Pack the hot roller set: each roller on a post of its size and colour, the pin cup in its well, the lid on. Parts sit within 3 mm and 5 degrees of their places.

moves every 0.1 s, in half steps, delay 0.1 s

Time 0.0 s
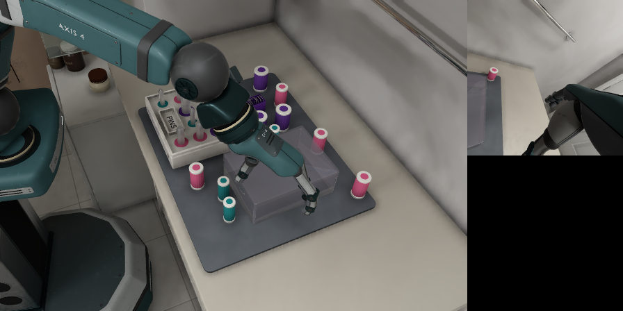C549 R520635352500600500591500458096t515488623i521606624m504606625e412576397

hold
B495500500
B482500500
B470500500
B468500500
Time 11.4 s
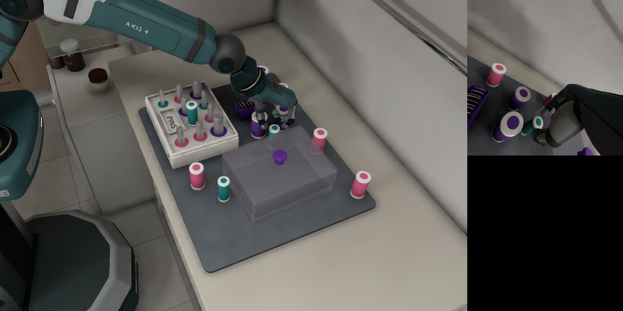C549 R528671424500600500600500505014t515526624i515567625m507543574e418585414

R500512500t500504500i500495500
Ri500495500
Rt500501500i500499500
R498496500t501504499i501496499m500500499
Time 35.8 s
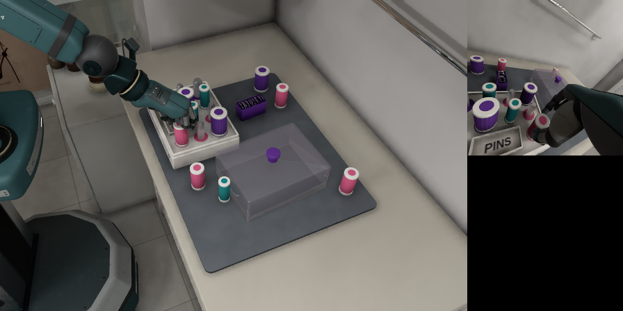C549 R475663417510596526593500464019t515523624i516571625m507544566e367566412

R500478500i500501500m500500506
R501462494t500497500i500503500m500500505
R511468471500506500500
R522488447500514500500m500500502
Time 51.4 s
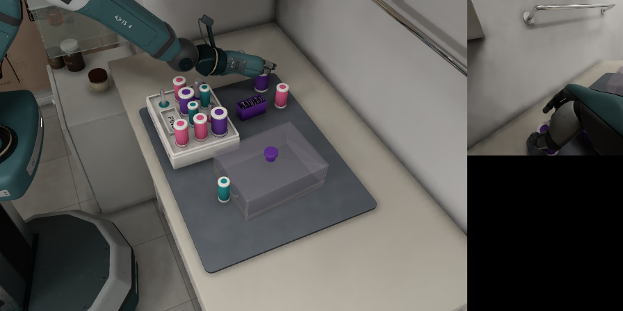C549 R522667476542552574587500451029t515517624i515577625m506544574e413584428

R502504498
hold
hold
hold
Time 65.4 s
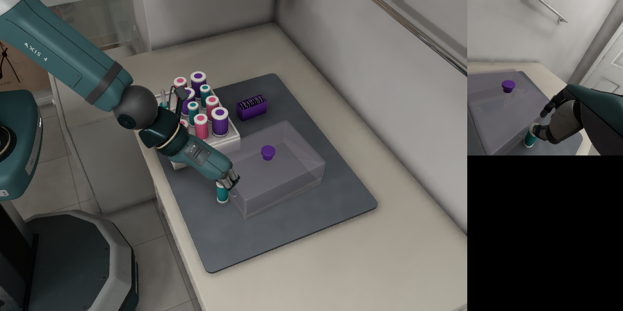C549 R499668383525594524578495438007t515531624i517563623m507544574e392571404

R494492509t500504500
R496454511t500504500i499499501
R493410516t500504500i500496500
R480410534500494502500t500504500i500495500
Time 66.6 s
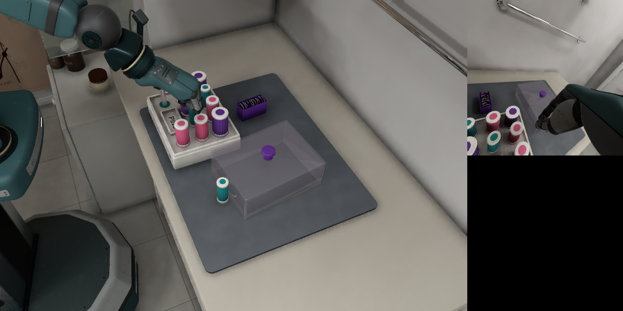C549 R479644416514595529591499458000t515542625i516554626m507544574e359566412

R451488593500476502500t500506498i501494498m500500497
R451488595502476500500t500504499i500498499
R449490595502476500500t500502499i500501500
R452504587500476502500t500502499m500500501
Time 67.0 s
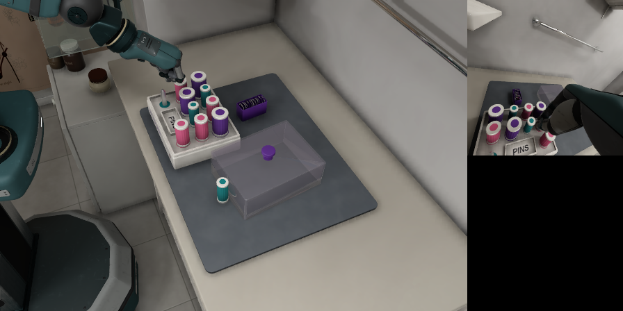C549 R469641432509595531596500472000t515540625i517551625m507544571e352567410

R460518577500478502500
R475524552502486500500m499500502
R489526525502494500500i500501500
R496518509m500500501
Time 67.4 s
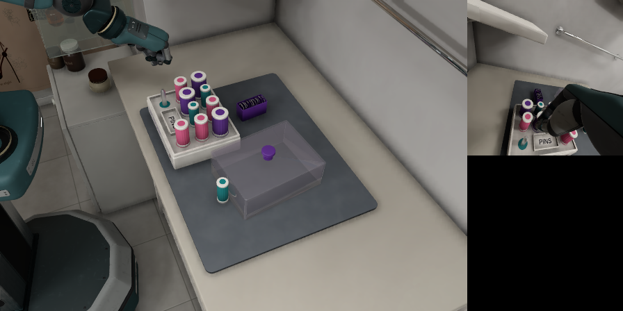C549 R461644447504594532599500487000t515539625i517551625m506544573e349568407

R499510506
Rm500500501
R500502502
R500502500
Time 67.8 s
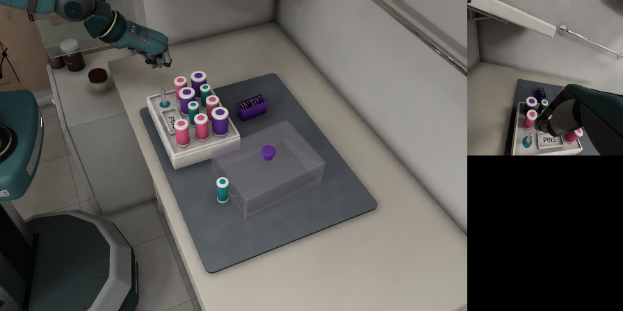C549 R460646448504594533599500487000t515539625i517551625m506544573e350568407

hold
hold
hold
hold
hold
hold
hold
hold
hold
hold
hold
hold
hold
Rt500503499
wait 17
Ri500502500
R505500493500502500500t500502499
R515504473500510500500t500496500i499508502
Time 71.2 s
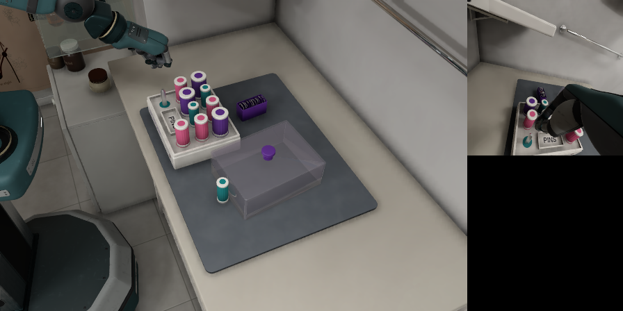C549 R461647448504594533599500487000t515539625i517551625m506544574e350568408

R527508452502518500500t500486500i499517502
R540512431504526499500t500482499i499520501
R547514415504530499500i498520500
R551512408504530497500t500493499i499512498
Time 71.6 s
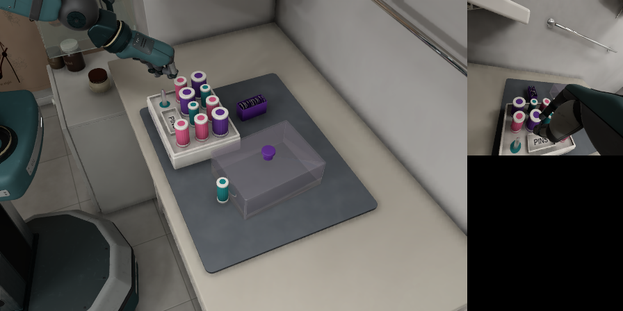C549 R466648439508594534597501475010t515528625i516564628m506544574e353567409

R551514406504530497500t500498500i499503498
R549514405504528497500i500499499
R551514405504528497500
R551514405504526497500
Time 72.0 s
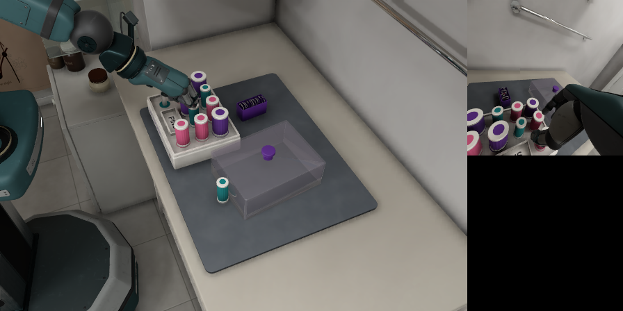C549 R477651420517592535589501455022t515521624i515573626m506544574e361566412

R549514405504526497500t501501500
R549514405503524495500
R549514405503524495500t500501500
R547516409503522495500
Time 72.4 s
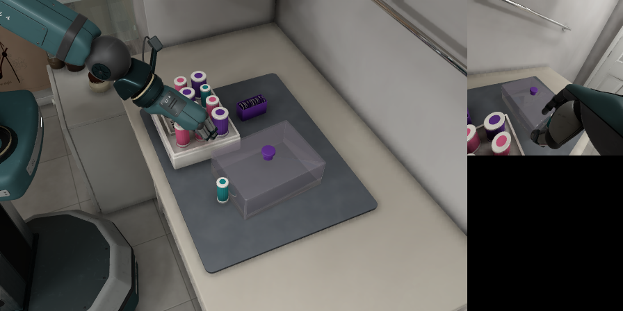C549 R490654398526591533577501437021t515522624i515573626m506544574e377567409

R540516423501518496500
R523518449502510498500
R509518474500506498500
R504512489
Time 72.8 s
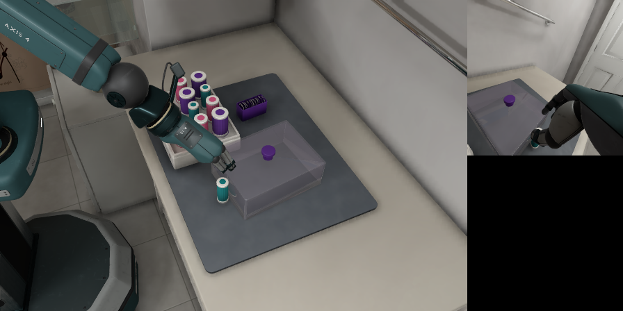C549 R498658385531589532570501429021t515522624i515573626m506544574e385569406

R501506494
R499504496
hold
hold
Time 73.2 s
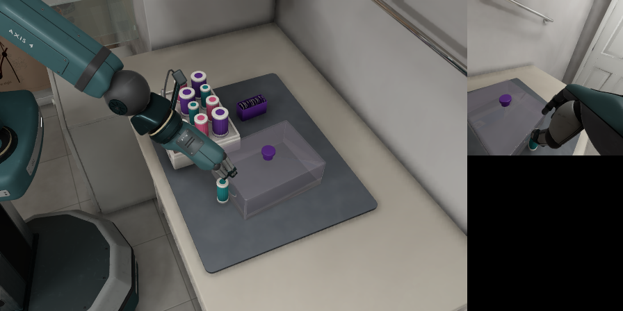C549 R498660384532589531570500428021t515522624i515573626m506544574e386569406

hold
B494500500
B480500500
B467500500
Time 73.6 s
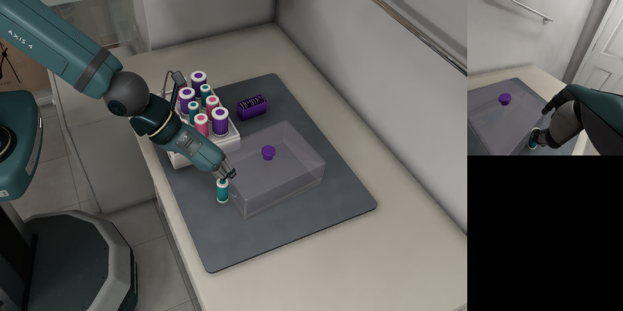C549 R495660384532589531570500428021t515522624i515573626m506544574e382569405

B463500500
B469500500
B484500500
hold
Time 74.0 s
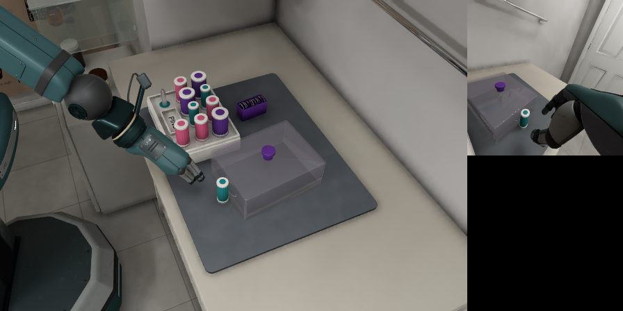C549 R481659381533589531570500428021t515522624i515573626m506544574e369569403

hold
hold
R498498498
hold
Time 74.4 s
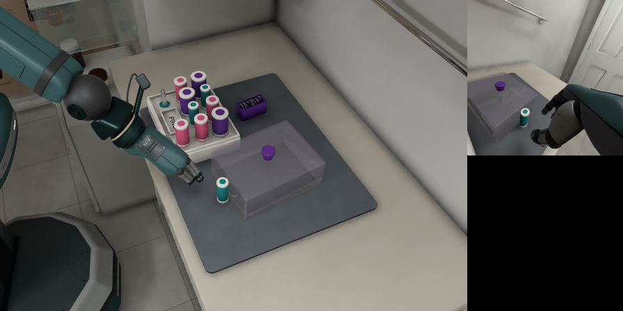C549 R482660381532589531570500428021t515522624i515573626m506544574e370569403

hold
hold
R513504502505506495500
R527510503512512487500
